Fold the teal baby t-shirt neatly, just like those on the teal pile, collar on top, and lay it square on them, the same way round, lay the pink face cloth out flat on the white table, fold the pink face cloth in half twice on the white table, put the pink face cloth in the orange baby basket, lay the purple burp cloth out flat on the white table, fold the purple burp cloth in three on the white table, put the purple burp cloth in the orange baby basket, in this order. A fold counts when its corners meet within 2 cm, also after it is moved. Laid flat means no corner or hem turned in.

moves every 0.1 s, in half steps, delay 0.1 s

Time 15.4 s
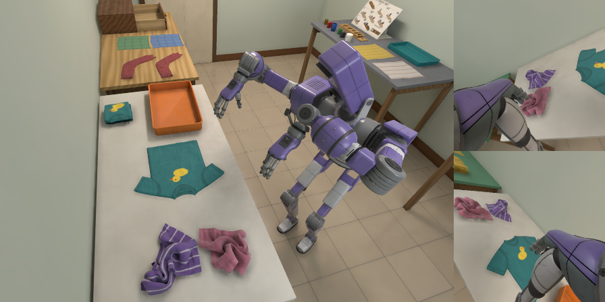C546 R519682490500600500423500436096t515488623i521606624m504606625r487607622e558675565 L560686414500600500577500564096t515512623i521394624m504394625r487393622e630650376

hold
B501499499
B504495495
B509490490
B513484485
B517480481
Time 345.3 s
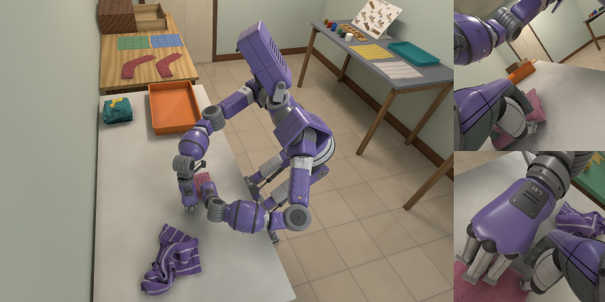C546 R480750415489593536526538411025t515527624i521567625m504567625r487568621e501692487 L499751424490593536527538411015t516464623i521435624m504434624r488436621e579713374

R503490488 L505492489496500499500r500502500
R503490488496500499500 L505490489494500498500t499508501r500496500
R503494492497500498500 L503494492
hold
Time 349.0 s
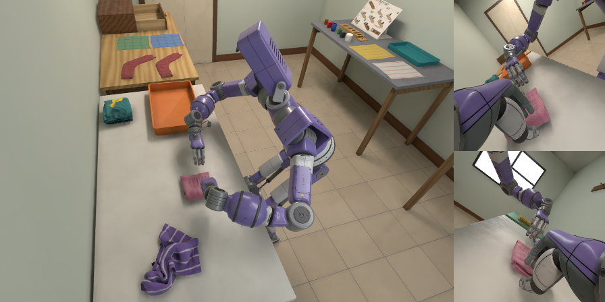C546 R487745469508588454517453413025t515527624i521567625m504567625r487568621e507714579 L501740418494598520528521406024t515473625i521434625m504434625r488433621e578705371

R502498489503518499500e495484508
R503496488503522499500
R504496486503524499500
R504494486504526501500
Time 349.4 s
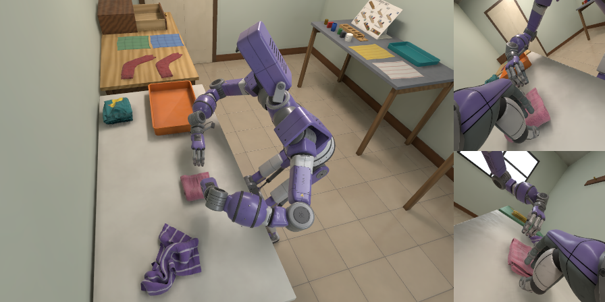C546 R487745467503589455506455411025t515527624i521567625m504567625r487568621e506712580 L501740418494598520528521406024t515473625i521434625m504434625r488433621e578705371

R504494486504526501500
R505494484503526499500
R504496483503526499500
R504496483503526499500
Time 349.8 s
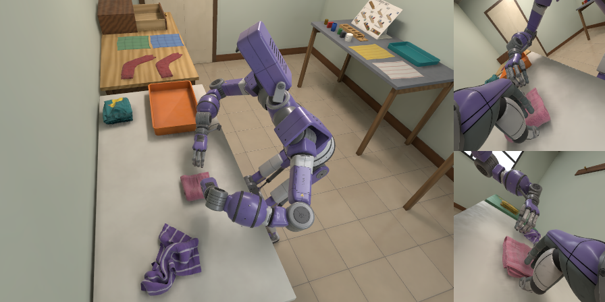C546 R488744465495590457490457410025t515527624i521567625m504567625r487568621e506713579 L501740418494598520528521406024t515473625i521434625m504434625r488433621e578705371

R503496485503526499500
R503494485503528499500
R503494485503528499500
R501494484503526499500
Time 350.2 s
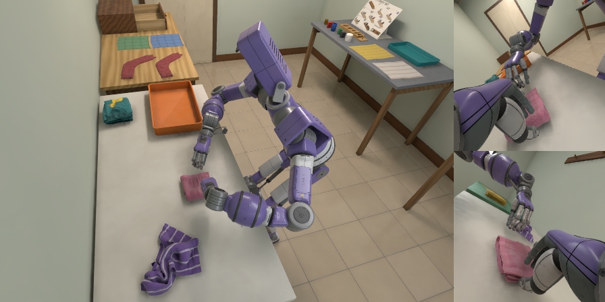C546 R488743461488591461473459413025t515527624i521567625m504567625r487568621e509721575 L501740418494598520528521406024t515473625i521434625m504434625r488433621e578705371

R501496484503526499500
R504496483503526499500
R504494483503526499500
R502496487503524499500
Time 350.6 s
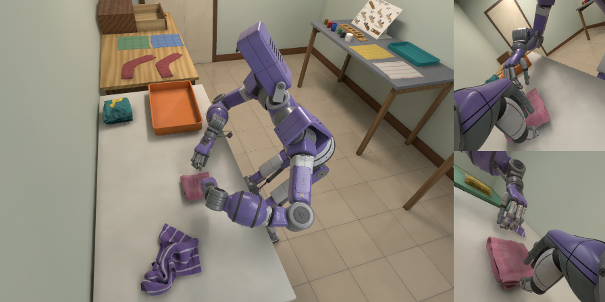C546 R489742458482592465456461419025t515527624i521567625m504567625r487568621e511729567 L501740418494598520528521406024t515473625i521434625m504434625r488433621e578705371

R502496489503520499500
R504498491503516499500
R503498492503510499500
R501500496500506500500
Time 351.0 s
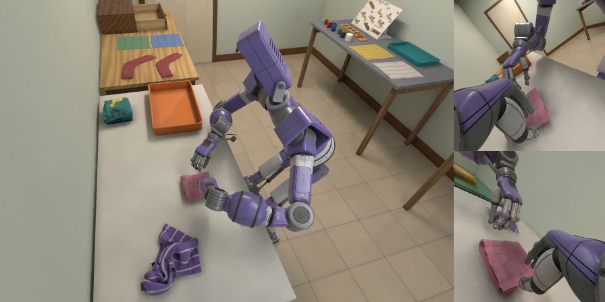C546 R489741456478593470444462426025t515527624i521567625m504567625r487568621e513734558 L501740418494598520528521406024t515473625i521434625m504434625r488433621e578705371

R498500499500502500500
hold
hold
R506502499495498504500t500497500i500503500m500503500r500503500 L496500502494500498500
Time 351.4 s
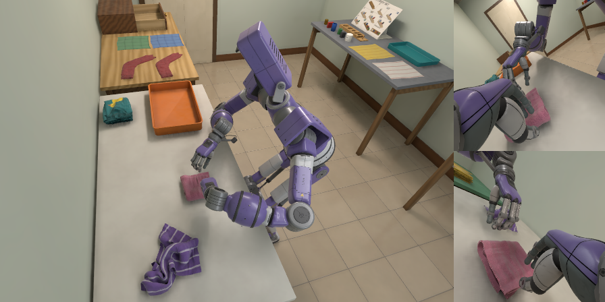C546 R489741455477593471442463427025t515527624i521567625m504567625r487568621e513735557 L501740418494598520528521406024t515473625i521434625m504434625r488433621e578705371

R514502497491496506500t500492500i500508500m500508500r500508500 L491500506488500497500
R521506497486494510500t500491500i500509500m500509500r500509500 L486498510482500495500
R525506495484494513500t500493500 L481500511477500492500
R527510491480494516500 L477502514472500491500e451492509
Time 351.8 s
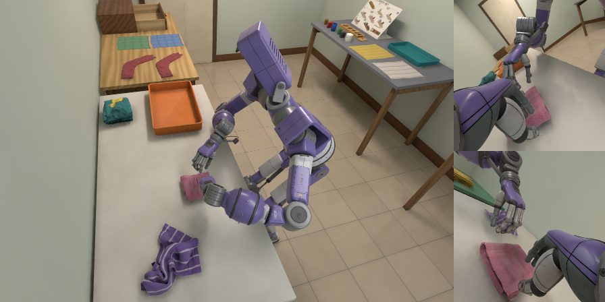C546 R491741455474590465446456428038t515520625i521574626m504574625r487574621e516737559 L499740419496599513528513405024t515473625i521434625m504434625r488433621e575705371

R528512490479492515500 L472502513472500491500
R523514491482494512500 L472502513477500495500
R518516490487494508500 L472504513483500496500
R512516489492496505500 L472506510489500498500
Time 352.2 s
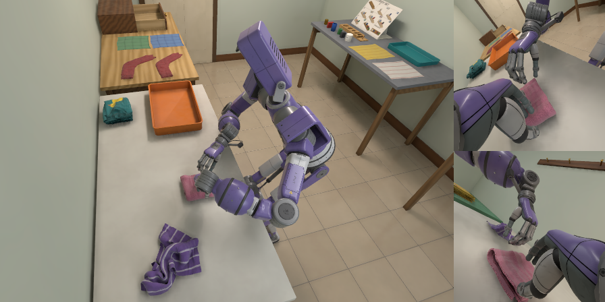C546 R496743452467581452454442433044t515517625i521576626m504577625r487577621e526741564 L494741420502600494528494404024t515473625i521434625m504434625r488433621e564704374

R507518490 L471506508
R502522489 L470510506
R498522489e504506493 L470514506
R495518490e498504492 L478520505
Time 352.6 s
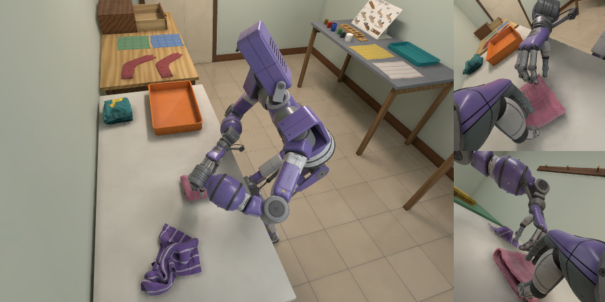C546 R498747450466579449457439434044t515517625i521576626m504577625r487577621e530743564 L488742422503599490528489405024t515473625i521434625m504434625r488433621e557705377

R493512488e497504491 L486522503
R489506488e493502488 L494524501
R487502487e490500486 L499522502
R486500489e490500489 L500520500
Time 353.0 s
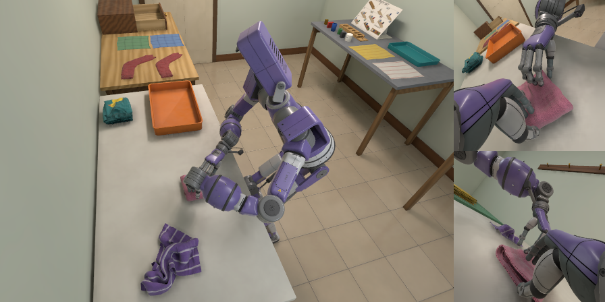C546 R496750448466579449457439434044t515517625i521576626m504577625r487577621e529743562 L485746423503599490528489405024t515473625i521434625m504434625r488433621e555707379

R488500492e493500493 L500514500
R493500496e495500497 L500508500i500500501
Re498500499 Lm500499500
hold
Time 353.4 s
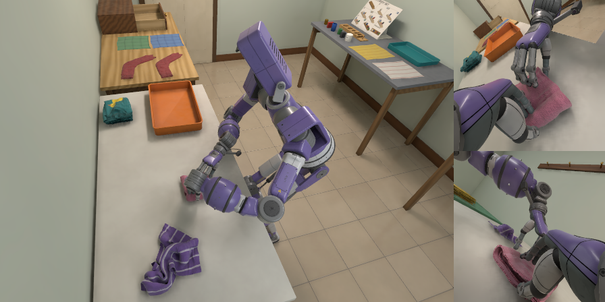C546 R494750446466579449456439434044t515517625i521576626m504577625r487577621e528743560 L485749423503599490528489405025t515473625i521433625m504434625r488433621e555708379

hold
L501504498
L501506498
L500508500
L500510500i500500499
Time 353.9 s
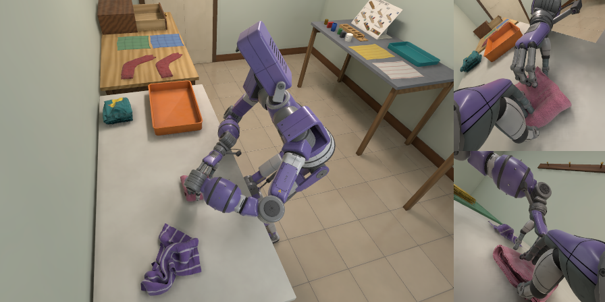C546 R494750446466579449456439434044t515517625i521576626m504577625r487577621e528743560 L485750423503599490528490405025t514473625i521433626m504433625r488433621e555708379

L500510500r499500500
L500500500
Li500499500r499499501
Lr500499501
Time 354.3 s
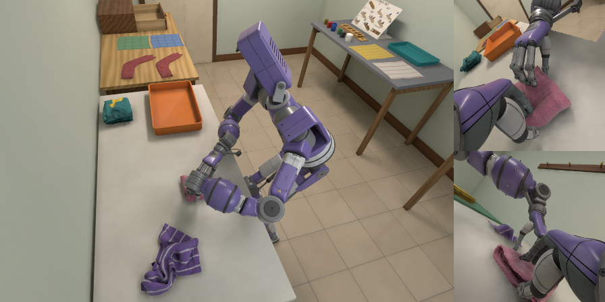C546 R494750446466579449456439434044t515517625i521576626m504577625r487577621e528743560 L485750423503599490528490405025t514473625i521434625m504434625r487433621e555709380

hold
Li500500501
Lm500498501
hold
R500502500
R500504500
R500504500
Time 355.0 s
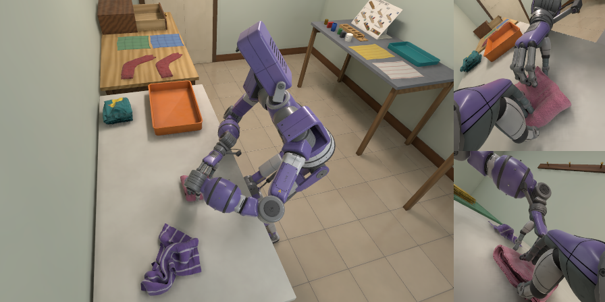C546 R494750446466579449456439434044t515517625i521576626m504577625r487577621e528743560 L485750423503599490528490405025t514473625i521433626m504433625r487433622e555708380

R500504500
R500506500
R500500500 L500500500
hold
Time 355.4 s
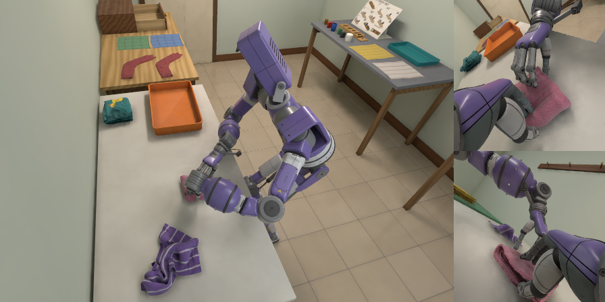C546 R494750446466579449457439434043t515518624i521576626m504577625r487577621e528743560 L485750423503599490528490405025t514473625i521433626m504433625r487433622e555708380

Rt500498500 Lr501499500
Rt500499500
hold
Li500499500
Li500499499r500500499
R497500501 Lr499500499
R495500504
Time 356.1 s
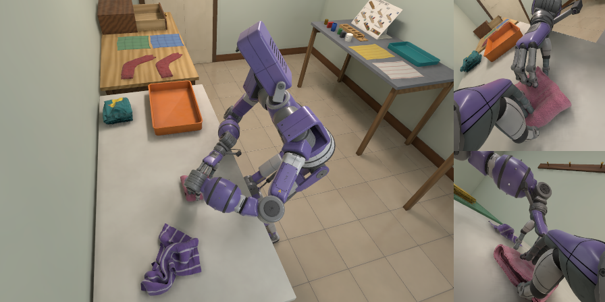C546 R494750446466579449456439434044t515517624i521576626m504577625r487577621e528743560 L485750423503599490528490405025t514473625i521433625m504433625r488433621e555708380

R495500508 Li501500500
R496500509 Lr500500501
R497502508
R496502507
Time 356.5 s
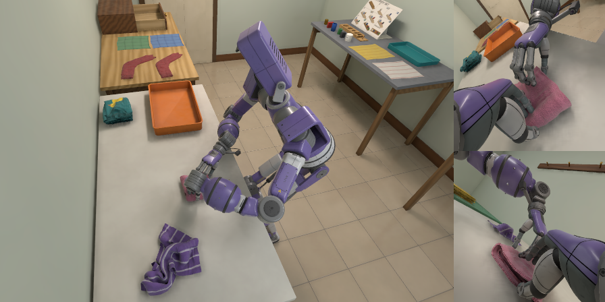C546 R493750447466579449457439434044t515517624i521576626m504577625r487577621e528743561 L485750423503599490528490405025t514473625i522433625m504433625r487433621e555708380

R496502507500502500500 Li500501501
R495500508 Lm500499501
Rt499499500 Li499501501
Li499501500
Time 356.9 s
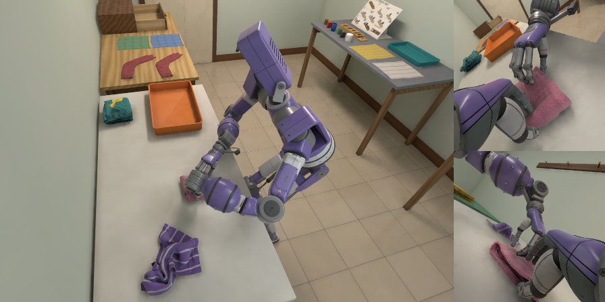C546 R492750449466579449456439434044t516518624i521576626m504577625r487577621e528742563 L485750423503599490528490405025t514473625i522433626m504433626r488433622e555708380

hold
Lm500499500
Rt499499500
R502498501499498502500 L500500500
R505494503 L500498500
R515494510 L498492499i500500499r500499500
R525494516 L498486499
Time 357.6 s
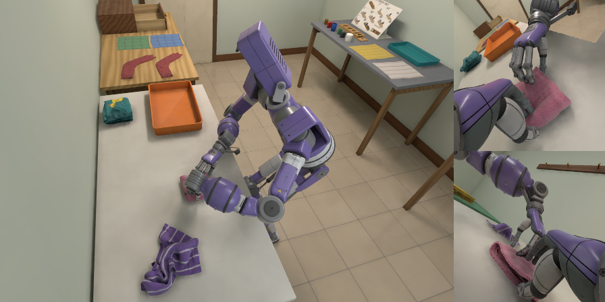C546 R493750449466579448457438434044t515517624i521576626m504577625r487577621e528742564 L485750423503599490528490405025t514473625i521434626m504433625r488433622e555708380

R523492520 L502480497502500501500
R511488519504500498500 L504474491505498503500
R500480514508502495500 L509470479509492504500m500501500r500501500
R495472511510504492500t501500500 L513470468514488504500i500500501
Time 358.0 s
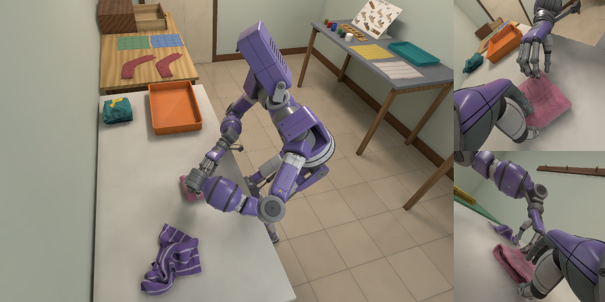C546 R497748453466579449457439434045t514517624i521576626m504577625r487577621e530741567 L485746422502600491529491405025t514473625i521434625m504432626r488432622e556707379

R495470508513506492500 L518468462514488504500
R495476508513506492500 L518470464508488503500
R487482506514506490500 L519472467503490499500
R479486503514506490500 L518474469501490498500
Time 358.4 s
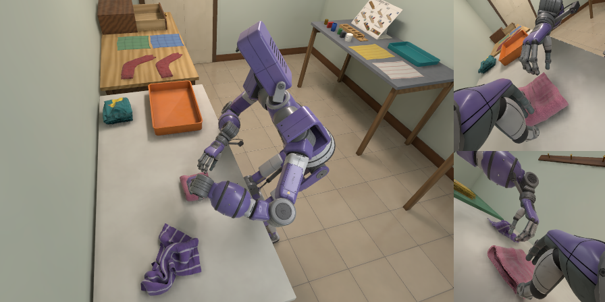C546 R496743455469585457451447431045t515517624i521576626m504577625r487577621e524739565 L488739415500600500537500407025t514473625i521434626m504433626r488433622e564704374

R474490500514504490500 L517476470500492500500
R473492497514504490500e459482476 L516480472500492500500
R476494496510504492500e466484478 L513484480
R481496497508504495500 L509488487500496500500
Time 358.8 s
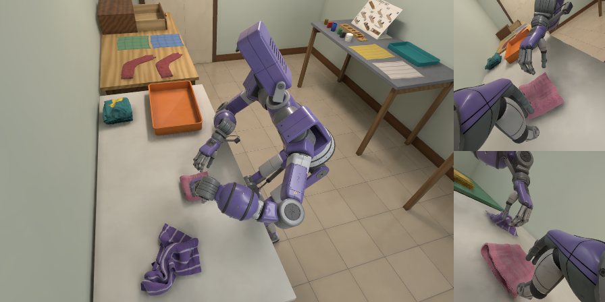C546 R491740456474591466445458428045t515517624i521576626m504577625r487577621e516736560 L492734409500600500543500410025t514473625i521434626m504433626r488433622e569701371

R488500500505502496500 L505494492
hold
R500500500
hold
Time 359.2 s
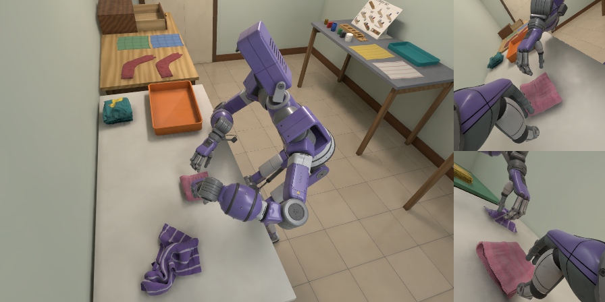C546 R489740456477593470443462427045t515517624i521576626m504577625r487577621e513735557 L493733407500600500544500410025t514473625i521434626m504433626r488433622e571700370

hold
R504500498498498503500 L499500502498502499500
R509504494494498506500 L497502508498504499500
R517506492489496510500 L496506514497508498500
R525508488483494511500 L494510517493512496500
R529510485481492514500 L491512521491514496500
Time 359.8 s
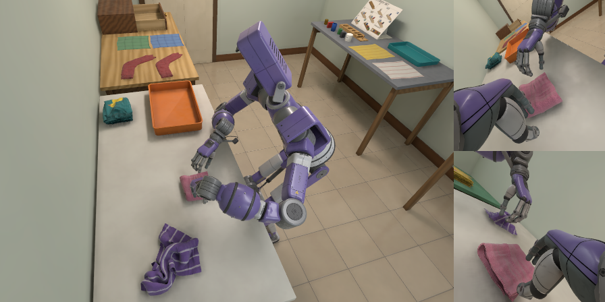C546 R490741454474590466445457428045t515517624i521576626m504577625r487577621e516737558 L493733409501600499542498409025t514473625i521434626m504433626r488433622e569701371

R528514482481492514500 L488512526492516497500
R525514483482494512500 L487516527492514497500
R521514485483496511500 L488516526494512498500
R518514488488496507500 L486518525496508499500
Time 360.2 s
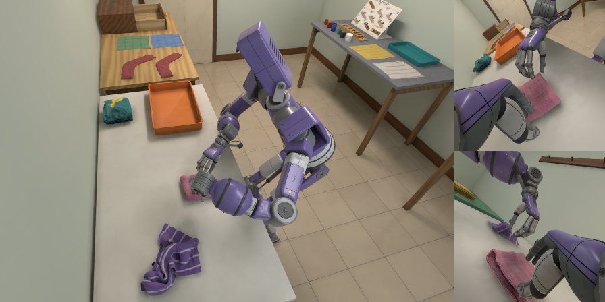C546 R496743451468582454453443432045t515517624i521576626m504577625r487577621e524741561 L491736413503600493532492406025t514473625i521434626m504433626r488433622e562702374

R510514488 L486516525498504499500
R505514489499498502500 L484518525
R501514491499500502500 L483520527
R497516493 L482520524
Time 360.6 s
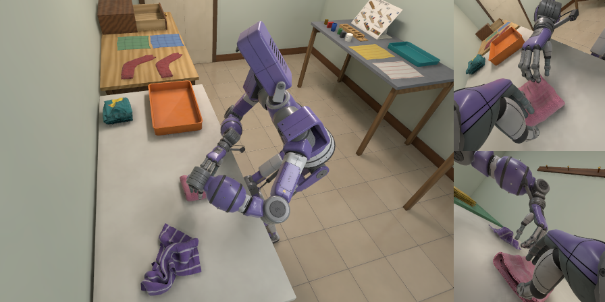C546 R498745448466579449457438434045t515517624i521576626m504577625r487577621e529744561 L488739418503599490528490405025t514473625i521434626m504433626r488433622e557705377

R495514492 L482520524
R495510492 L486522517
R495508490 L492526509e494504506
R490504489 L497526505
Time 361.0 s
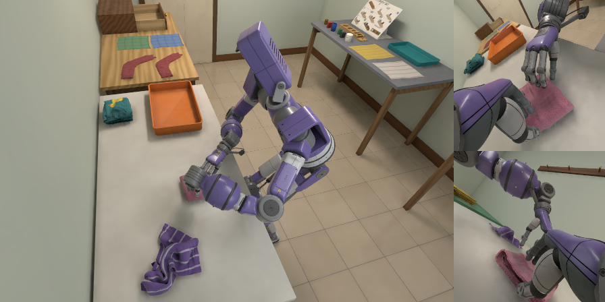C546 R498748446465578449457438434045t515517624i521576626m504577625r487577621e530745560 L484744423503599490528490405025t514473625i521434626m504433626r488433622e554707380

R483502486 L499522502
R482500488 L500522500
R485498490 L498516499
R492500495 L500510500
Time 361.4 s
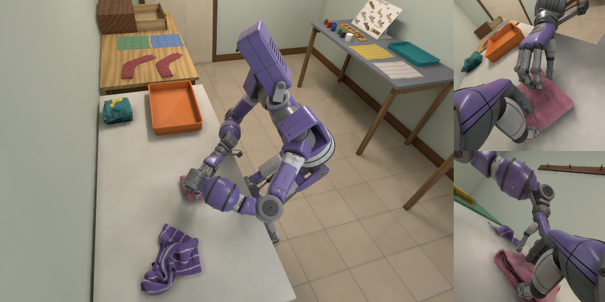C546 R495749444465578449457438434045t515517624i521576626m504577625r487577621e528744558 L484749424503599491528490405025t514473625i521434626m504434626r488433622e554708380

Li500499500m500499500
hold
L500502500r500499500
hold
R500502500 Li501499500m500498500
R500504500
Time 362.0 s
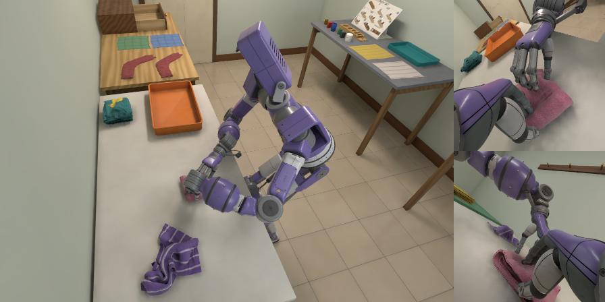C546 R494749443465578449457438434045t515517624i521576626m504577625r487577621e528744557 L484750424503600491528490405024t514473625i521434626m504434625r488433621e554709380

R500506500
R499508502
R499508502499500497500t499500500e495498504
R498508499
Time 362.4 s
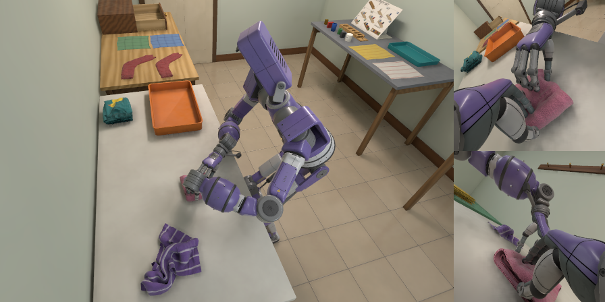C546 R494750443465578448457438435043t516518624i521576626m504577625r487577621e528745557 L484750424503600491528490405025t514473625i522433625m504433625r488433621e554709380

R498508499 Li500499500
Li499499500m500499501
Rt499497501
Rt499496501
Rt499495501
R497504501t500494500
R497502505
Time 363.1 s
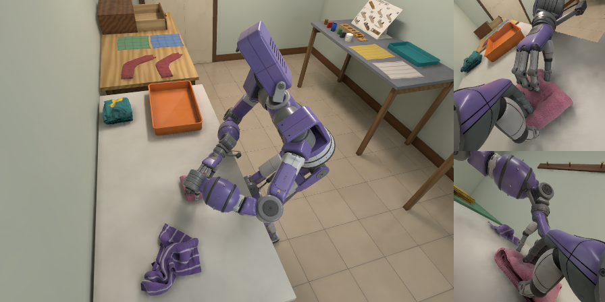C546 R494750443466579448456438435041t515520624i521576626m504577625r487577621e527744557 L484750424503600491528490405025t514473625i521433625m504433625r488433621e554709380

R496502509502500501500t499493500
R496502509
R496504509t498493501
R496504509 Li501500500
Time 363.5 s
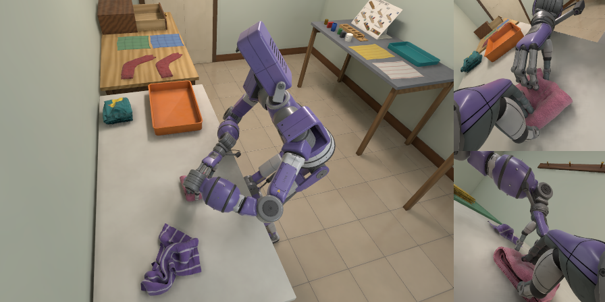C546 R493750445466579449456439434043t516518624i521576626m504577625r487577621e527744559 L484750424503600491528490405025t514473625i521433625m504433625r488433621e554709380

R497506512t498493501
R497506512t498492500 Lm500498501
hold
Rt498491500
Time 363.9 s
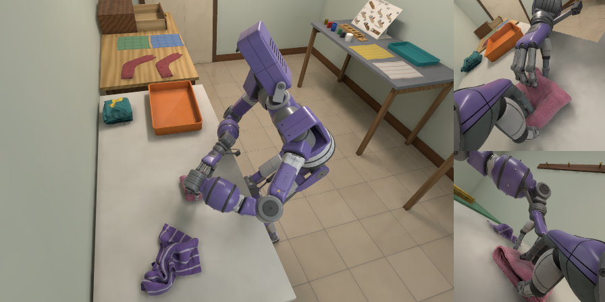C546 R493750447466579448457438434042t516519624i521576626m504577625r487577621e527743561 L484750424503600491528490405025t514473625i521433625m504433625r488433621e554709380

Rt497491500
Rt497491500
Rt497489500i500501500m500501500r500501500 Li499500500m500499500
R501502503t497483500i500507500m500506500r500506500
R502494504t498482500m500506500 L500498500497502501500
R512492508t498482499i500505500 L500492500
R525496514t499485499 L500486500
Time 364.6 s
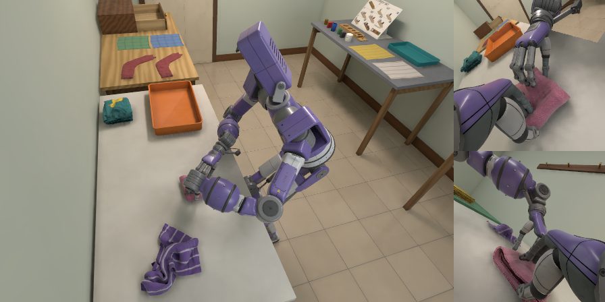C546 R493749447466579449456438434053t514513624i521582626m504581625r487582622e527743561 L484750424503599490528490405025t514473625i521433625m504433625r488432621e554709380

R524496518503498499500 L501480496502498501500i500501500
R512492518506496499500 L504476491504496501500
R499484516508490495500t501494500 L507474478506494502500m500501500
R492476519513484492500t501498500 L512472467509492504500
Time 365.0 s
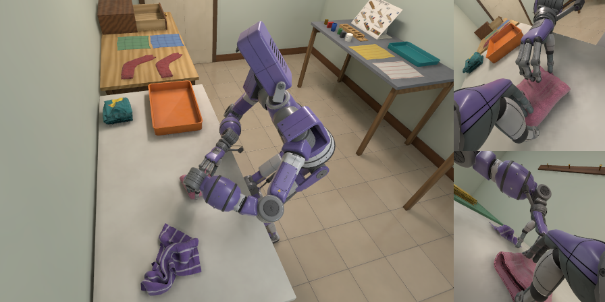C546 R497747450467580450457440433065t513502624i521583626m504583625r487583621e528742564 L484746423502600491529490405026t514473625i521433625m504432626r488432622e555708379

R491476518515478491500t502508501 L517474459511490505500
R494478517514476493500t501510500 L520476458512490503500
R492484516514478493500t501509500 L521478461511488502500
R490488512514480493500 L520480465508486503500
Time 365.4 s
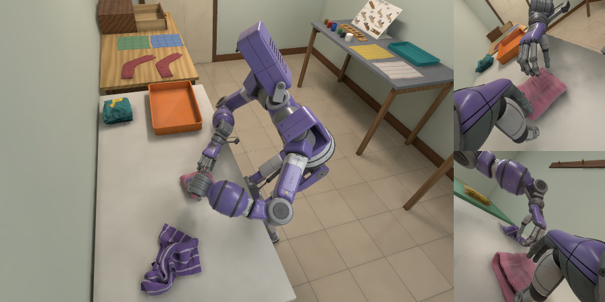C546 R496743454478586454464449422062t515505624i521583626m504583625r487583621e515731569 L487740415500600498535498406025t514473625i521434625m504433626r488432622e562705375

R485492509515478495500 L523482468508486503500
R481492507512478496500t500501500e451434506 L525482469506486502500
R478492505513478494500e453434503 L529484471505484503500
R476492504515476495500 L530484472505482503500
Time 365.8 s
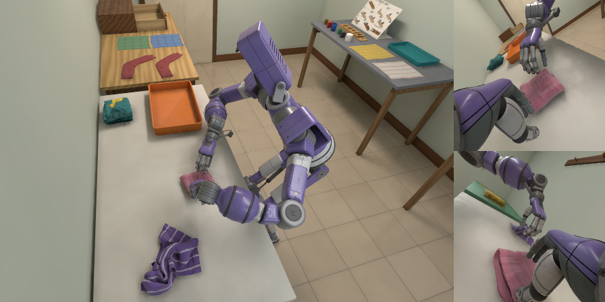C546 R493741456488591460475458413058t515510624i521583626m504583625r487583621e505719571 L492736409498600503544504410025t514473625i521434625m504433626r488432622e571703371

R476494501514476497500 L532486473505482503500
R478498500511480498500 L527488477503484502500
R481498500508484498500 L522492481502486501500
R488498500506488499500 L518494488503490499500
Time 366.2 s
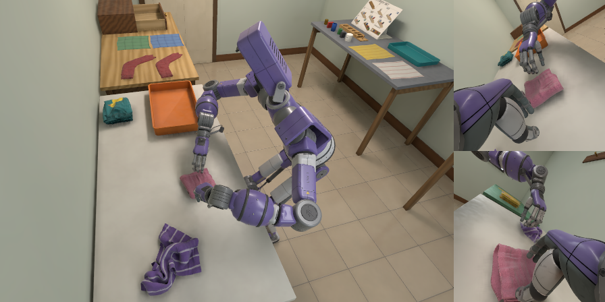C546 R489740457495594467489467406057t515510624i521583626m504583625r487583621e497708569 L498733403495600506555508417025t514473625i521434625m504433626r488432622e583698368

R491498499 L510496492
R498500499501498498500 L504498498500498500500
R500502500
hold
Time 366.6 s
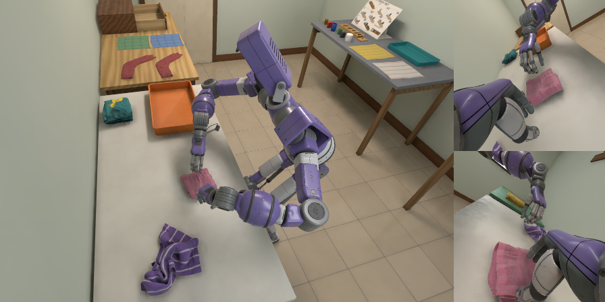C546 R487740457498595470494470405057t515510624i521583626m504583625r487583621e495705568 L500732402495600507559509420025t514473625i521434625m504433626r488432622e587695367

Rt500502500i500499500m500499500r500499500
Rt500507500i500494500m500493500r500493500 L501502503500498500500
R501500503t500513500i500488500m500488500r500488500 L503502507498494499500
R500500507497502501500t500512500i500488500m500489500r500489500 L508500513497488498500
R501500510494502501500t500506500i500497500m500499500r500495500 L510500518498482496500
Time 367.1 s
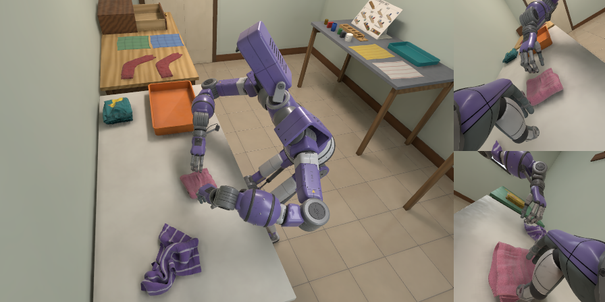C546 R487740457498595470494470405045t515516624i521577626m504576625r487577622e495705568 L501733402495600506560508421025t514473625i521434625m504433626r488432622e587695367

R502500511493502500500t500498500i500498500m500499500 L511502524498478496500
R501502513493504500500t500501500i500498500m500498500r500499500 L513504528496474495500
R501502513493504500500t500508498i500492498m500496499 L514502530496474495500
R501502513494504501500t500499500i500498500m500499500 L513502532496472495500
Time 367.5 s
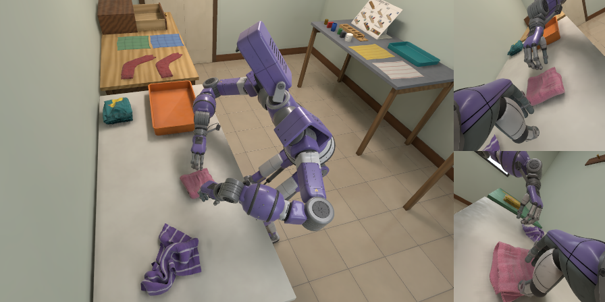C546 R487740459497594466492465407035t515521624i521571626m504572625r487571622e498706572 L503733407497600503572504431025t514473625i521434625m504433626r488432622e590692367

R501502510494504501500t500501500i500499500m500499500 L510506533496472495500
R501504510493504500500t501508499i500496500m500497500 L509506534496472495500
R499504509492502502500t500501500i500501500m500499500 L507506533497474493500e484508502
R500504507492502502500 L507506533497474493500e479510503
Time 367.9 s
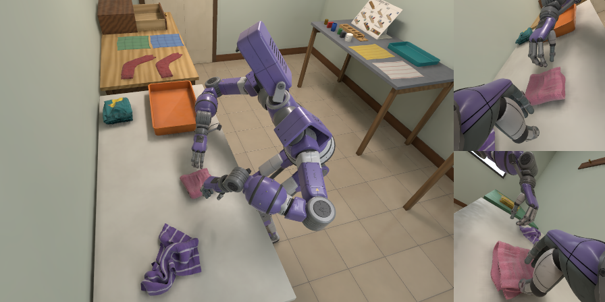C546 R487740461496592461489461409027t515525624i521567625m504569625r487570621e500707576 L505734413501600499584499446025t514473625i521434625m504433626r488432622e591692366

R500504507493504500500t499495501 L506506535497472493500
R500504507493504500500 L504506534497472493500
R499504504494502501500 L504508534497472493500
R501504503494502501500 L502508534499472494500
